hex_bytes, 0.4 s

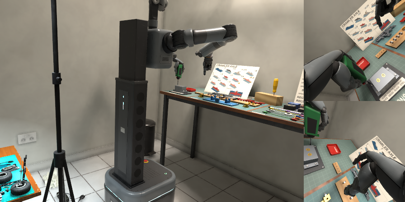R 448 139 1860, 0 100 1, 34 -1 94, 51, tips 17 1 124, 28 92 125, 6 44 75, -13 41 66. L 250 156 2016, 5 100 3, -86 6 -51, 35, tips 15 -18 123, 26 -70 124, 6 -70 125, -16 -87 121. Base. Camera 1135, 1 21 98, 100 -5 0

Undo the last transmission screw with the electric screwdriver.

80080080080080080078F800800800800800800800800800800800800800800800800800800C87800800800800800800800800800800800800800800800
